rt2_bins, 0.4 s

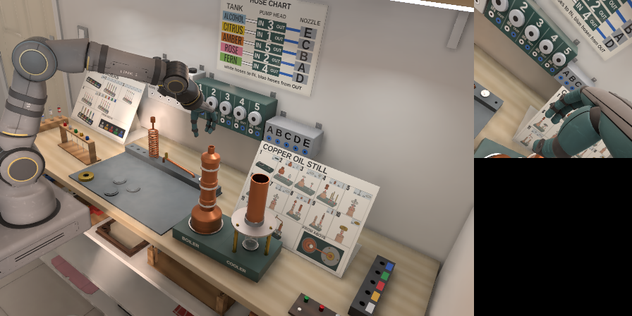R 483 -239 1117, 1 1 -100, 98 -18 1, 33, tips 12 17 105, 20 62 105, 6 63 105. Base. Camera -276 -867 1590, 73 48 -49, 59 -81 9

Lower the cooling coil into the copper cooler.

0 164 215 107 128 128 128 151 128 128 128 128 128 128 128 128 128 128 128 128
